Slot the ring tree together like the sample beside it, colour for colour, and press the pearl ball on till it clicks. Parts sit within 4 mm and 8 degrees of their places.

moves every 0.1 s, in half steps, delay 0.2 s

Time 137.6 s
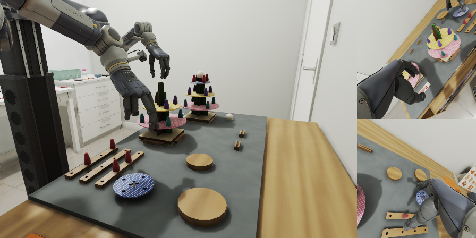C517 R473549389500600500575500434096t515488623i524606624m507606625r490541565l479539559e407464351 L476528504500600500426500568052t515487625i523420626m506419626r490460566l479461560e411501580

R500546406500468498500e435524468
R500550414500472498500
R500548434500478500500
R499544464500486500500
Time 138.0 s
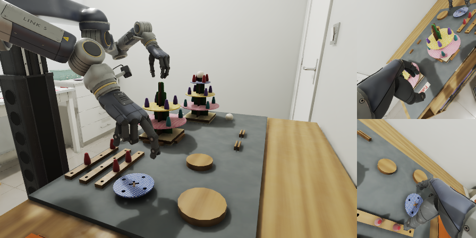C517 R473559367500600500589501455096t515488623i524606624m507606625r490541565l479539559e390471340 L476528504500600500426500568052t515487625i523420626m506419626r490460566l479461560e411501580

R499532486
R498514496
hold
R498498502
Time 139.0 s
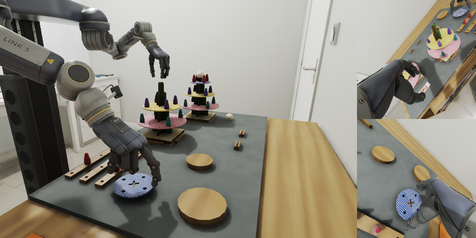C517 R473569357500600500594500466096t515488623i524606624m507606625r490541565l479539559e386478338 L476528504500600500426500568052t515487625i523420626m506419626r490460566l479461560e411501580

hold
hold
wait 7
R498508500
R498518500
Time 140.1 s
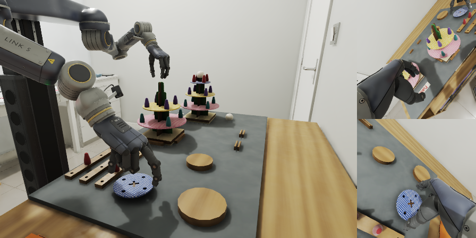C517 R474568358500600500594500466096t515488623i524606624m507606625r490541565l479539559e386478338 L476528504500600500426500568052t515487625i523420626m506419626r490460566l479461560e411501580

R498520502
R498516500t500509501i500493501m500496500e506512501
R498516500t500510501i500492501m500495500e506510501
R498514500t500508501i500493501m500495500e504512500
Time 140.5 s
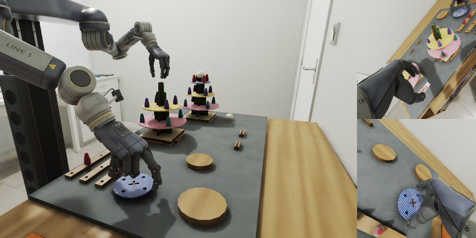C517 R474571358500600501594500466096t515488623i524606624m507606625r490541565l479539559e387480338 L476528504500600500426500568052t515487625i523420626m506419626r490460566l479461560e411501580

R498508500t500501500i500499500m500495500e502510500
R498504500m500495500e502502500
Rt501505501i500497500m500499500
Rt500512502i499495501m500497501r500500499l500500499
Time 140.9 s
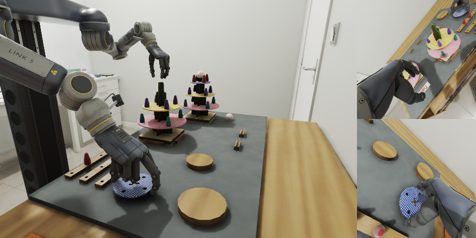C517 R474574358500600500594500466090t514495624i524600625m507601625r490541565l479539559e387482338 L476528504500600500426500568052t515487625i523420626m506419626r490460566l479461560e411501580

Rt500518502i499493502m500495501r500500497l500500497
Rt500519502i499491502m500493501l501500497
R498498500t501517501m500492500r500500497
R500484500r500500497l501501498
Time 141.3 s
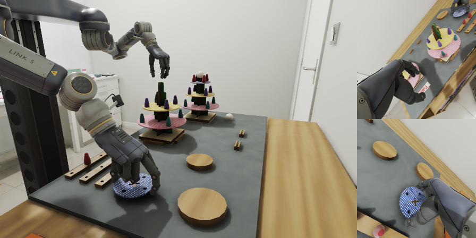C517 R474574358500600501594500466089t515496624i524600625m507600625r490541565l478539559e388482338 L476528504500600500426500568052t515487625i523420626m506419626r490460566l479461560e411501580

R500466504l500501498
R500450522500506498500r500500497l500500498
R502442542500510498500l500500498e515470509
R507438561500512500500r500501497l500501498e529466515
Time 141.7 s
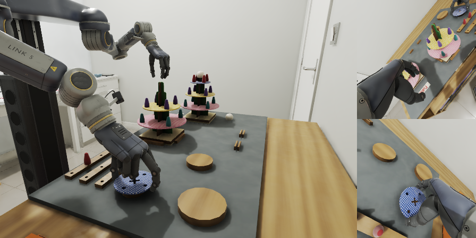C517 R474572358500600501594501466088t514497624i524599625m506600625r490541561l479540555e387480338 L476528504500600500426500568052t515487625i523420626m506419626r490460566l479461560e411501580

R510438571500514500500e540468520
R509442577500516500500e548472524
R507444579500516500500t500517501r499501499l500501499e552472529
R507446579500516502500
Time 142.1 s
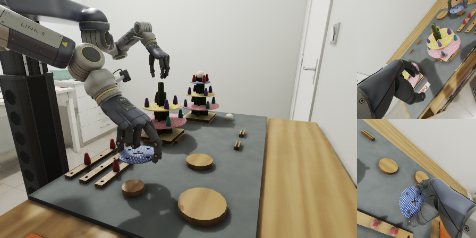C517 R475558370501600501590500457088t515497624i524599625m506600625r490541557l479541552e392473340 L476528504500600500426500568052t515487625i523420626m506419626r490460566l479461560e411501580

R509446579500516502500
R509448579500518500500e562478546
R509450581500518500500e562474552
R509448581500518500500
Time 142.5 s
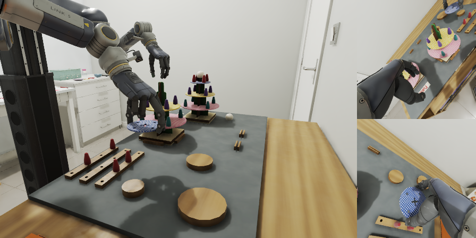C517 R477546387500600500584500446088t514497624i524599625m506600625r490542557l478542551e404467347 L476528504500600500426500568052t515487625i523420626m506419626r490460566l479461560e411501580

R507448581500518500500
R507450581500518500500e559498559
R509452581500518500500e559510561
R509454581500518500500
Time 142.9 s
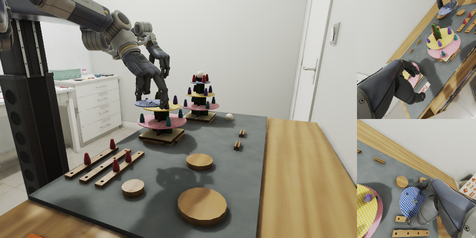C517 R480535405500600500576500435088t514497624i524599625m506600625r490542557l478542551e417463359 L476528504500600500426500568052t515487625i523420626m506419626r490460566l479461560e411501580

R509454581500516500500
R509456583500516500500
R507462583500514500500e535484585
R507472577500512500500e527482585
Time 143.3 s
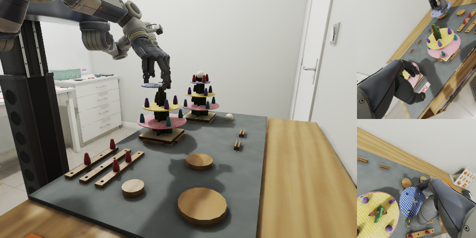C517 R482525423500600500566500425088t514497624i524599625m506600625r490542557l478542551e428463374 L476528504500600500426500568052t515487625i523420626m506419626r490460566l479461560e411501580

R506486567500510500500e522494572
R502508540500506500500e516508546
R501524516e510514519
R498520502502502498500
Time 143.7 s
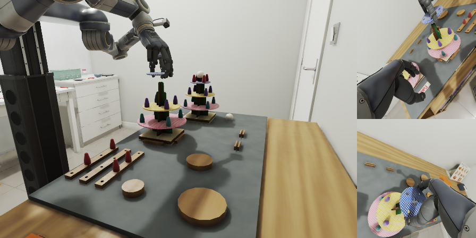C517 R484519440500600500559500419088t514497624i524599625m506600625r490542557l478542551e435461392 L476528504500600500426500568052t515487625i523420626m506419626r490460566l479461560e411501580

hold
hold
hold
R498498500
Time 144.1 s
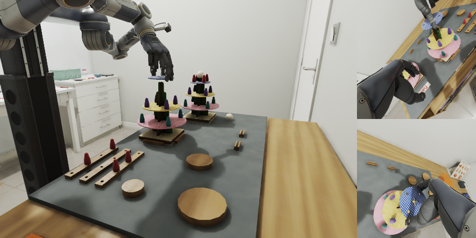C517 R484523443500600500557500418088t514497624i524599625m506600625r490542557l478542551e436463394 L476528504500600500426500568052t515487625i523420626m506419626r490460566l479461560e411501580

hold
hold
R496498496
hold
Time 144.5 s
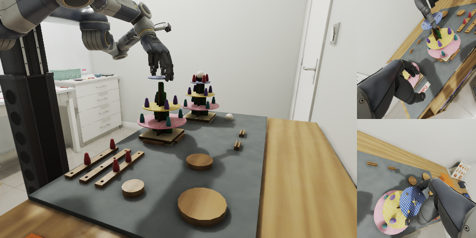C517 R484523443500600500557500418088t514497624i524599625m506600625r490542557l478542551e436463394 L476528504500600500426500568052t515487625i523420626m506419626r490460566l479461560e411501580

hold
hold
R496506500500498500500
R496512502
R496514500500498498500
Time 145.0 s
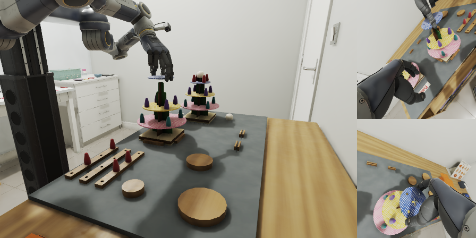C517 R484523442500600501557500418088t514497624i524599625m506600625r490542557l478542551e436462394 L476528504500600500426500568052t515487625i523420626m506419626r490460566l479461560e411501580

R496512500
R496512500
R496512500
R498512500
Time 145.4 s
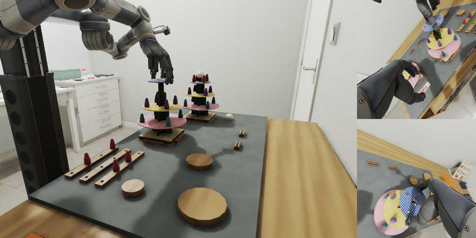C517 R484526443501600501558500419088t514497624i524599625m506600625r490542557l478542551e436464393 L476528504500600500426500568052t515487625i523420626m506419626r490460566l479461560e411501580

R498512498
hold
hold
hold
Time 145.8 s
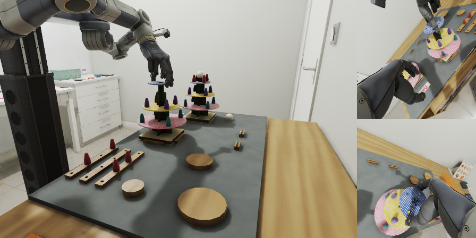C517 R484528443501600501558500419088t514497624i524599625m506600625r490542557l478542551e437465394 L476528504500600500426500568052t515487625i523420626m506419626r490460566l479461560e411501580

R496514500
R496524500
R496528500
R498524498e503508506
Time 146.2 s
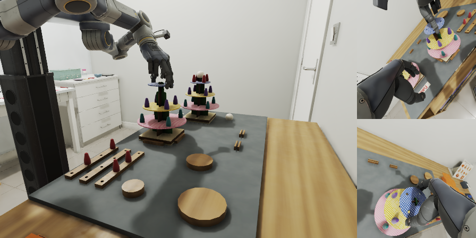C517 R484530443501600500558500419088t514497624i524599625m506600625r490542557l478542551e437466394 L476528504500600500426500568052t515487625i523420626m506419626r490460566l479461560e411501580

R498520498
R496516500
R496510500
hold
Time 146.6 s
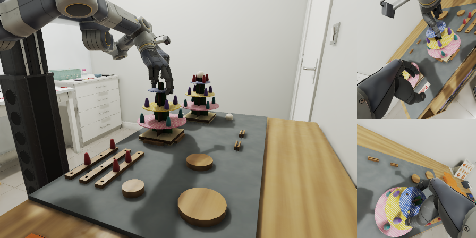C517 R484534443501600500558500419088t514497624i524599625m506600625r490542557l478542551e438468394 L476528504500600500426500568052t515487625i523420626m506419626r490460566l479461560e411501580

hold
Rt500508501i500495501m500496500
Rt499500500i500499500m500499500
Rt500499500i500502500m500501500
Rt500498500i500503500m500503500
Rt500497500i500503500m500504500
Rt501492499i500504499m500505500r500500502l500499501
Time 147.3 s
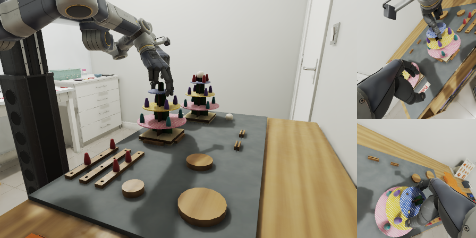C517 R484535443501600501558500419092t514494624i524601625m506601625r490542557l478542551e438469394 L476528504500600500426500568052t515487625i523420626m506419626r490460566l479461560e411501580

Rt501494499r500499504l501497503
Rr500499503l500499503
Rt501500500r500499506l501499506
hold
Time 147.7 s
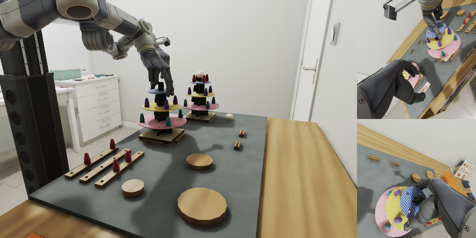C517 R484536443501600501558500419096t514487623i524606624m506606625r490541559l478540554e438469394 L476528504500600500426500568052t515487625i523420626m506419626r490460566l479461560e411501580

Rr500499504l501499504
Rr500500502
Rl500500501
Rr500500501
hold
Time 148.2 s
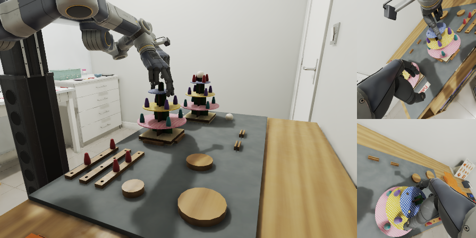C517 R484535443501600501558500419096t515488623i524606624m506606625r490540565l479539559e438469394 L476528504500600500426500568052t515487625i523420626m506419626r490460566l479461560e411501580

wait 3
R498486498
R498466498
R490458495500498500500t500514501i500488501m500491500
R481466486498494500500t500517501i500484501m500487500
R466488473498486502500t500515501i500487500m500487500e483480462
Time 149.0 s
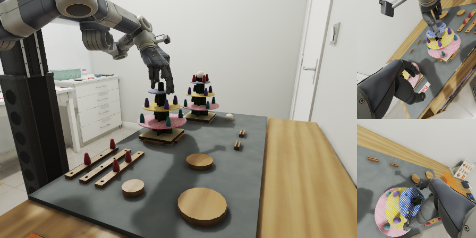C517 R484532443501600501558500419096t515488623i524606624m506606625r490540566l479539560e437467394 L476528504500600500426500568052t515487625i523420626m506419626r490460566l479461560e411501580

R446516457498476504500t500513500i500488500m500488500e475484440
R431534446498470504500t500514500i500487500m500488500e468494425
R427544441498464504500t500512500i500487500m500488500e463502420
R429550442496460504500t500510500i500488500m500488500e459504422
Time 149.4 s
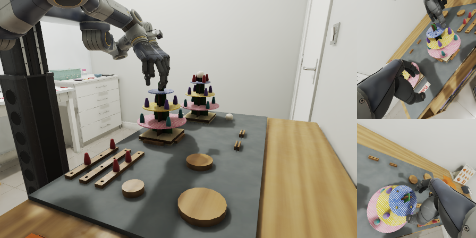C517 R477530437500600499567499426067t515507624i524588625m506591625r490540566l479539560e434463385 L476528504500600500426500568052t515487625i523420626m506419626r490460566l479461560e411501580

R429554444496460504500t500509500i500488500m500488500e456506428
R430556448496460504500t500509500i500495500m500488500e454510432
R432560448496460504500t500502500i500495500m500495500e451512435
R436566450496462502500t500503500m500495500e453518442
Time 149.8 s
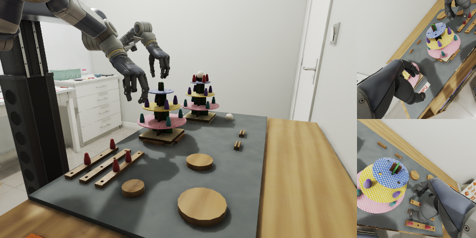C517 R462540425498600496585499448036t515521624i524571625m506575625r490540566l479539560e425464368 L476528504500600500426500568052t515487625i523420626m506419626r490460566l479461560e411501580

R442570457496466502500t500501500i499498500m500499500e460526450
R455568468498474502500t500507498i499497499m500496499r500500498l500500499e473532465
R475558484498484500500t500502500i500499500m500499500r501500500l501500500e493534483
R490540495498492500500t500506499i500497499m500497499r500500499l500500499e506526497
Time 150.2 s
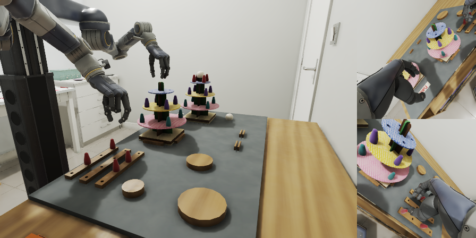C517 R448555414498600492597500474026t515526624i524566625m506567625r490540566l479539560e415468356 L476528504500600500426500568052t515487625i523420626m506419626r490460566l479461560e411501580

Rt500499500i500501500m500499500r500500501l501500500
R500502500t500498501m500501501
Rt500497501i500502501l500500501
hold
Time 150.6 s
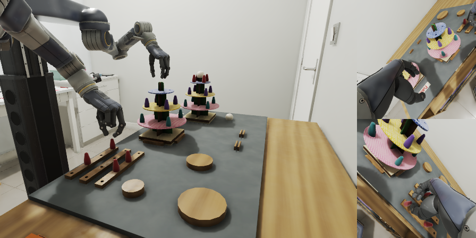C517 R445564412499600491598500482018t515531623i523564625m506564624r490540565l479539559e415473353 L476528504500600500426500568052t515487625i523420626m506419626r490460566l479461560e411501580

R498506498
R498516498
R498526498502500500500
R498532498
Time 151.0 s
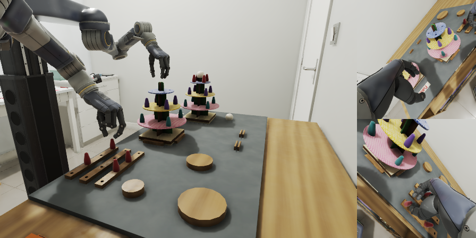C517 R445565412498600491598500482023t515528624i523566626m506566626r490540566l479539560e415474354 L476528504500600500426500568052t515487625i523420626m506419626r490460566l479461560e411501580

R498530500t500506500i500494500m500494500
R498524502
R498514500t500505500i500494500m500494500e506510505
Rt500505500i500494500m500494500e504500504
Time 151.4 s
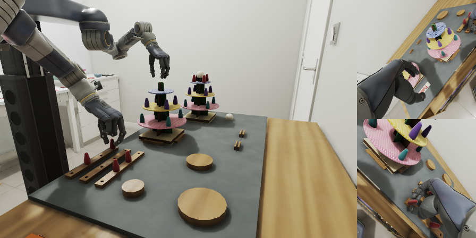C517 R445571412498600492598500482017t515531625i524563626m506563626r490540566l479539560e416480353 L476528504500600500426500568052t515487625i523420626m506419626r490460566l479461560e411501580

Rt500499500i500499500m500494500
Rt500502499i500498499m500499499r500500499l500500499
hold
Rt500504499r500500498l500500498
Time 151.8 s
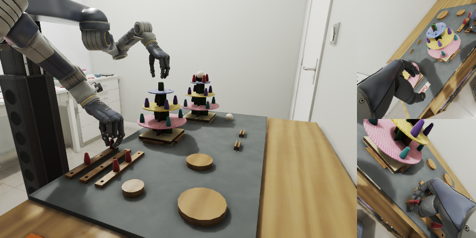C517 R446573412498600492598500482011t515532625i524559626m507558627r490540566l479539560e417481354 L476528504500600500426500568052t515487625i523420626m506419626r490460566l479461560e411501580

R498500500t500503499
hold
hold
Re483528482
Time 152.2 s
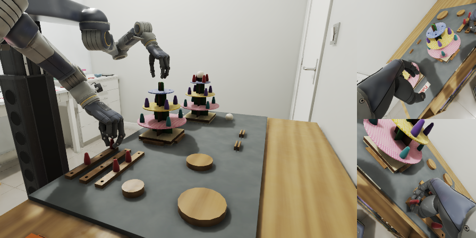C517 R445573412498600492598500482011t515533624i524559626m507559626r490540564l478539558e417481354 L476528504500600500426500568052t515487625i523420626m506419626r490460566l479461560e411501580

Re469556469
Re458574470
Re456572472
Re454574478
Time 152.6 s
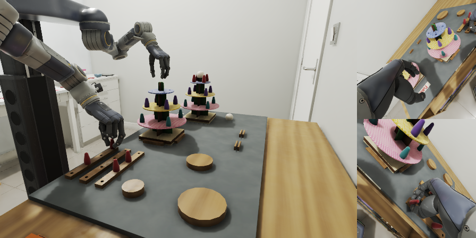C517 R446573412498600492598500482011t515533624i524559626m506559626r490540564l478539558e413487350 L476528504500600500426500568052t515487625i523420626m506419626r490460566l479461560e411501580

Re453576486
Re453576492
Re452574498
Re451574504
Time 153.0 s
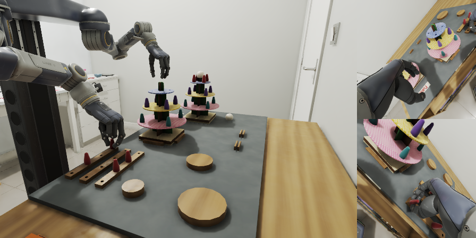C517 R446573412498600492598500482011t515533624i524559626m506559626r490540564l478539558e403503346 L476528504500600500426500568052t515487625i523420626m506419626r490460566l479461560e411501580

R498490500e465550505
R498472500500498498500e486514501
R500446502500492498500e504480496
R504422504500486500500e513460489
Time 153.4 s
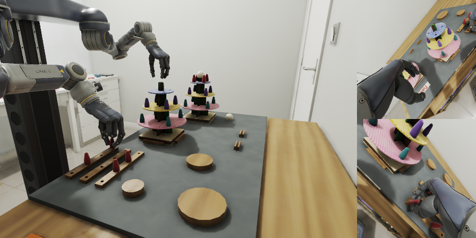C517 R445571412498600492598500482011t515533624i524559626m506559626r490540564l478539558e394517346 L476528504500600500426500568052t515487625i523420626m506419626r490460566l479461560e411501580

R509406511500478500500e519448490
R516400522500472500500
R525404532500470500500
R537410541500468500500
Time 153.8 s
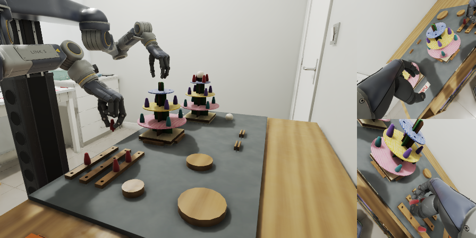C517 R447556413500600492600500492011t515533624i524559626m506559626r490540564l478539558e396510344 L476528504500600500426500568052t515487625i523420626m506419626r490460566l479461560e411501580

R546418550500466500500e555450519
R551428559500466500500e561452532
R556440565500468500500e563464538
R562450570502468498500e560474545
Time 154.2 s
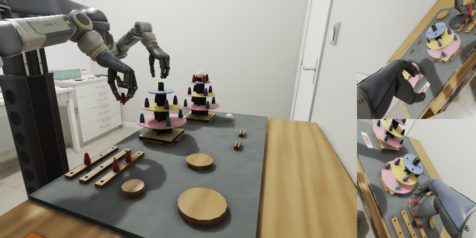C517 R455537421502600491599500516011t515533624i524559626m506559626r490540564l478539558e406499347 L476528504500600500426500568052t515487625i523420626m506419626r490460566l479461560e411501580

R566456572502468498500e558478549
R566462572500470500500e557480555
R560472568500474498500e549484555
R551488557500480498500
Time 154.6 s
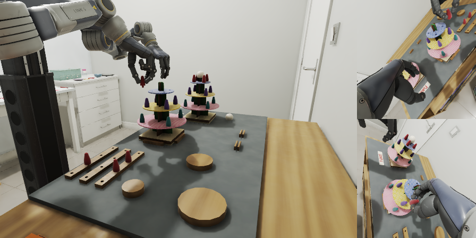C517 R469525437503600492592500540011t515533624i524559626m506559626r490540564l478539558e420492357 L476528504500600500426500568052t515487625i523420626m506419626r490460566l479461560e411501580

R533508537500488498500
R515526517502494498500
R504524502
R498512498
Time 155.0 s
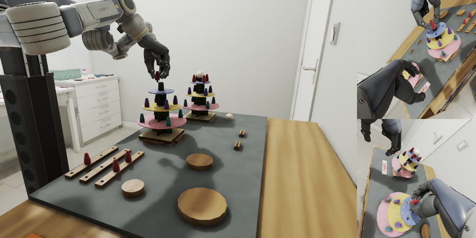C517 R481523450505600492584500554011t515533624i524559626m507559626r490540564l478539558e429490367 L476528504500600500426500568052t515487625i523420626m506419626r490460566l479461560e411501580

hold
hold
hold
R496506500500498500500
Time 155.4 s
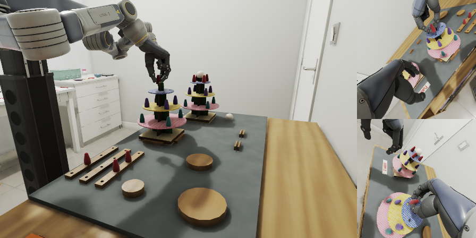C517 R481526450505600493584499555011t515533624i524559626m506559626r490540564l478539558e429493367 L476528504500600500426500568052t515487625i523420626m506419626r490460566l479461560e411501580

R494512499
R494514499500500500500
R496514500
R496512500
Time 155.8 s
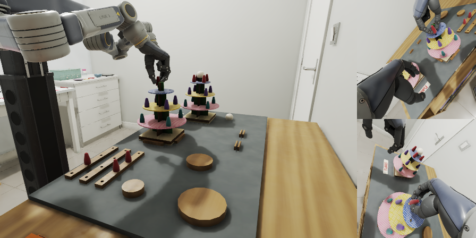C517 R481527450505600493583499555011t515533624i524559626m506559626r490540564l478539558e429494367 L476528504500600500426500568052t515487625i523420626m506419626r490460566l479461560e411501580

R498510498
R498506498
hold
R496500500
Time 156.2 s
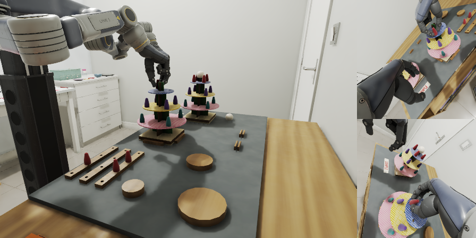C517 R481530450505600493583500555011t515533624i524559626m506559626r490540564l478539558e428496367 L476528504500600500426500568052t515487625i523420626m506419626r490460566l479461560e411501580

hold
hold
hold
Rt501501500i500499500
Rt501500500i500499500m500499500
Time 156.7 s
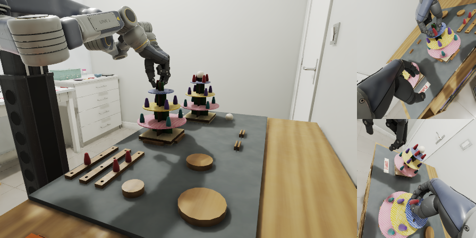C517 R481530450505600493584500555011t515533624i524559626m506559626r490540564l478539558e428496367 L476528504500600500426500568052t515487625i523420626m506419626r490460566l479461560e411501580

Rt500498500i500502500m500502500
Rt500497500i500503500m500503500
Rt500496500i500505500m500505500
Ri500506500m500506500r500500501l500500501
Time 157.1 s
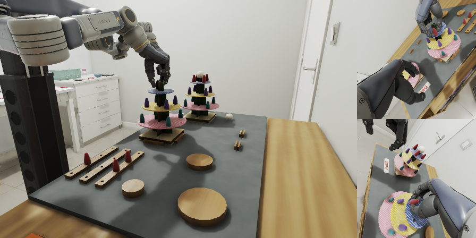C517 R481530450505600493584500555013t515532624i524559626m507559626r490540564l478539558e428496367 L476528504500600500426500568052t515487625i523420626m506419626r490460566l479461560e411501580

Ri500504500m500504500
Rr500500502
Rl501500501
hold
R498486498
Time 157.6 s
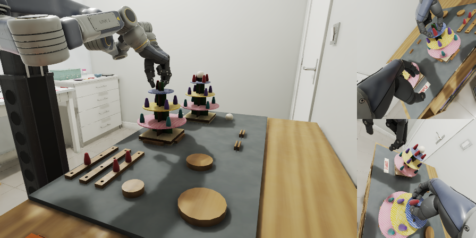C517 R481530450505600493584500555023t515528624i524566626m507566626r490540566l478539559e428496367 L476528504500600500426500568052t515487625i523420626m506419626r490460566l479461560e411501580

R498464498
R496446496500502500500e504464500
R493436491500506500500
R490446475500512500500
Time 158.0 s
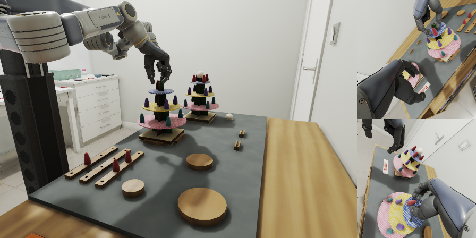C517 R481526450505600493584500555023t515528624i524566626m507566626r490540566l479539559e429494367 L476528504500600500426500568052t515487625i523420626m506419626r490460566l479461560e411501580

R484470454500514500500
R480498434500518500500
R475526417500524500500e453514446
R472546411500528500500
